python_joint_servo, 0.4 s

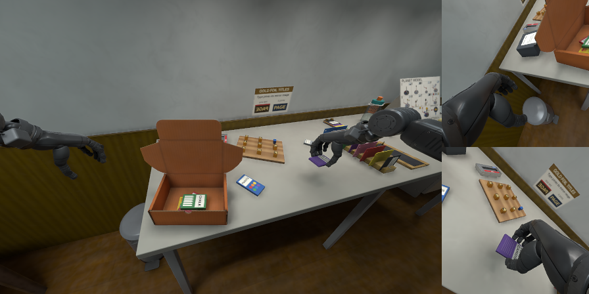R joints 118 63 -102 81 99 -57 -3, 611 -383 100, 2 0 -100, 94 35 2, 45, tips 15 15 124, 21 75 125, 4 75 125, -13 72 122, -27 71 109. L joints 99 76 -66 95 95 -75 -4, 521 403 144, 0 0 -100, -91 41 0, 64, tips 15 -7 124, 21 -86 126, 4 -86 125, -13 -87 122, -26 -82 111. Torso joints 170. Base. Camera 180 -1 448, 82 -1 -57, -1 -100 0
right.servo_j([2.065, 1.102, -1.788, 1.421, 1.727, -0.991, -0.052])
right.gripper.move(0.045)
right.move_thumb(0.015, 0.015, 0.124)
right.move_index(0.021, 0.075, 0.125)
right.move_middle(0.004, 0.075, 0.125)
right.move_ring(-0.013, 0.072, 0.122)
right.move_little(-0.027, 0.071, 0.109)
left.servo_j([1.725, 1.322, -1.157, 1.662, 1.653, -1.310, -0.076])
left.gripper.move(0.064)
left.move_thumb(0.015, -0.007, 0.124)
left.move_index(0.021, -0.086, 0.126)
left.move_middle(0.004, -0.086, 0.125)
left.move_ring(-0.013, -0.087, 0.122)
left.move_little(-0.026, -0.082, 0.111)
torso.move(0.170)
base.move(0.000, 0.000, 0.000)

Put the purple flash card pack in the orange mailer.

right.servo_j([2.233, 1.060, -1.863, 1.793, 1.433, -1.098, 0.660])
right.gripper.move(0.030)
right.move_thumb(0.015, 0.024, 0.123)
right.move_index(0.021, 0.071, 0.125)
right.move_middle(0.004, 0.072, 0.124)
right.move_ring(-0.013, 0.070, 0.122)
right.move_little(-0.027, 0.070, 0.109)
left.servo_j([1.757, 1.324, -1.193, 1.661, 1.661, -1.303, -0.077])
left.move_little(-0.026, -0.086, 0.110)
